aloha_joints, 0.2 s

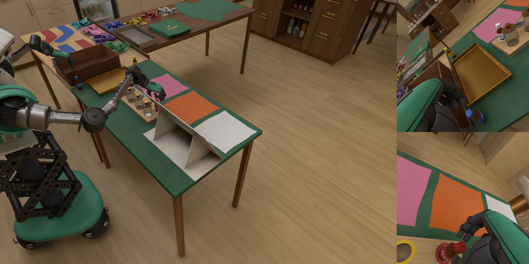R joints 74 32 -55 72 34 -81 54, 687 -240 920, -1 0 -100, 91 -41 -1, 31, tips 15 24 124, 24 69 125, 6 70 126, -10 41 64, -22 39 59. L joints 15 62 8 142 56 -95 41, 404 271 992, 0 1 -100, -100 0 0, 41, tips 15 -19 124, 21 -75 125, 4 -75 125, -12 -76 122, -27 -78 110. Torso joints 232. Base. Camera 67 -1270 1792, 49 53 -69, 75 -67 2
[0.258, 1.085, 0.144, 2.480, 0.974, -1.656, 0.712, 0.43, 0.015, -0.019, 0.124, 0.021, -0.075, 0.125, 0.004, -0.075, 0.125, -0.012, -0.076, 0.122, -0.027, -0.078, 0.110, 1.287, 0.552, -0.962, 1.251, 0.587, -1.410, 0.945, 0.32, 0.015, 0.024, 0.124, 0.024, 0.069, 0.125, 0.006, 0.070, 0.126, -0.010, 0.041, 0.064, -0.022, 0.039, 0.059, 0.232, 0.000, 0.000, 0.000]

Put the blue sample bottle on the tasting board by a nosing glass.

[0.258, 1.085, 0.145, 2.480, 0.974, -1.656, 0.712, 0.43, 0.015, -0.018, 0.124, 0.021, -0.074, 0.125, 0.004, -0.075, 0.125, -0.012, -0.076, 0.122, -0.027, -0.078, 0.110, 1.291, 0.552, -0.961, 1.250, 0.589, -1.414, 0.942, 0.33, 0.015, 0.023, 0.124, 0.024, 0.069, 0.125, 0.006, 0.070, 0.125, -0.010, 0.041, 0.066, -0.021, 0.039, 0.059, 0.232, 0.000, 0.000, 0.000]
